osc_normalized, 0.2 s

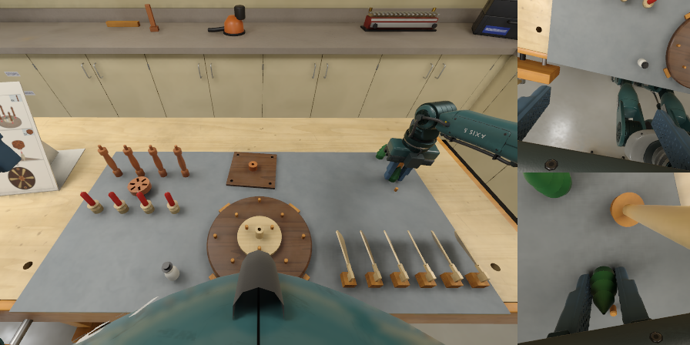R 553 -409 28, 0 0 -100, -18 -98 0, 26. L 270 317 369, 0 0 -100, 0 -100 0, 110. Base. Head 0 47. Camera 109 0 519, 68 0 -73, 0 -100 0

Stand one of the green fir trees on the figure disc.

[0.000, 0.007, 0.077, 0.000, 0.000, 0.000, 0.99, 0.000, 0.000, 0.000, 0.000, 0.000, 0.000, -1.00, 0.000, 0.000, 0.000, 0.000, 0.000]
